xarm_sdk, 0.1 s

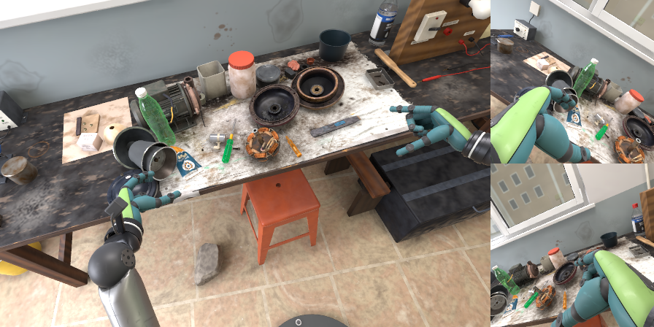R 505 -239 264, 38 82 -43, 93 -31 21, 72, tips 15 -12 123, 15 106 124, 6 44 74, -10 40 66, -22 39 59. L 541 336 218, 55 -70 -46, -77 -64 6, 77, tips 15 0 124, 24 -90 126, 6 -94 125, -10 -40 66, -21 -39 59. Camera 160 197 779, 56 -10 -82, -25 -97 -5
right.set_servo_cartesian([504.8, -238.9, 264.0, 154.1, -61.3, 94.3])
right.set_gripper_position(637)
right.move_thumb(15.1, -12.3, 123.0)
right.move_index(15.3, 105.5, 123.8)
right.move_middle(6.0, 43.6, 74.2)
right.move_ring(-9.7, 39.8, 66.5)
right.move_little(-21.7, 39.2, 59.4)
left.set_servo_cartesian([540.5, 335.6, 218.2, 172.5, -62.1, -43.5])
left.set_gripper_position(683)
left.move_thumb(15.1, 0.1, 124.4)
left.move_index(23.6, -90.3, 125.6)
left.move_middle(5.9, -93.7, 125.3)
left.move_ring(-10.0, -40.1, 66.4)
left.move_little(-21.1, -39.3, 59.4)

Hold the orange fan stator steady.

right.set_servo_cartesian([520.2, -215.4, 254.1, 157.5, -53.4, 94.0])
right.set_gripper_position(635)
right.move_thumb(14.9, -12.0, 123.1)
right.move_index(15.4, 105.7, 124.1)
right.move_middle(5.9, 43.3, 74.7)
right.move_ring(-9.8, 40.1, 66.2)
right.move_little(-21.4, 38.9, 60.0)
left.set_servo_cartesian([548.2, 312.0, 210.9, 185.0, -60.6, -60.2])
left.set_gripper_position(490)
left.move_thumb(15.1, -12.4, 124.4)
left.move_index(23.6, -79.2, 125.6)
left.move_middle(5.9, -81.6, 125.3)
left.move_ring(-10.1, -40.3, 66.4)
left.move_little(-21.6, -39.2, 59.3)
